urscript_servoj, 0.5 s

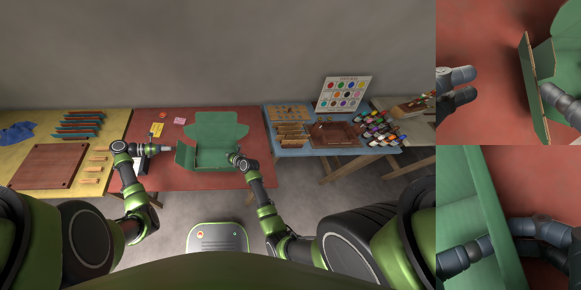R joints -11 -7 93 33 -41 85, 557 -126 16, 60 -17 -78, -26 -97 1, 3, tips 0 -12 127, 12 7 129, -12 11 129. L joints 29 9 87 75 -108 55, 550 260 129, 48 -50 -72, -27 -86 42, 61, tips 0 40 137, 12 -38 139, -12 -38 139. Torso joints 670. Base. Camera 101 -1 881, 52 -1 -85, -2 -100 0
servoj([-0.1988, -0.1229, 1.6169, 0.5735, -0.7131, 1.4897]) # right
rq_move(248) # right
set_thumb([0.000, -0.012, 0.127]) # right
set_index([0.012, 0.007, 0.129]) # right
set_middle([-0.012, 0.011, 0.129]) # right
servoj([0.5079, 0.1489, 1.5116, 1.3016, -1.8930, 0.9606]) # left
rq_move(132) # left
set_thumb([0.000, 0.040, 0.137]) # left
set_index([0.012, -0.038, 0.139]) # left
set_middle([-0.012, -0.038, 0.139]) # left
set_torso([0.670])
set_base([0.000, 0.000, 0.0000])

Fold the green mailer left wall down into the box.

servoj([-0.1977, -0.1247, 1.6092, 0.5857, -0.7053, 1.4778]) # right
rq_move(255) # right
set_thumb([0.000, 0.004, 0.116]) # right
set_index([0.012, -0.006, 0.121]) # right
set_middle([-0.012, -0.004, 0.121]) # right
servoj([0.5291, 0.1742, 1.3791, 1.2597, -1.8801, 0.8456]) # left
rq_move(131) # left
set_thumb([0.000, 0.040, 0.138]) # left
set_base([0.000, 0.000, 0.0003])
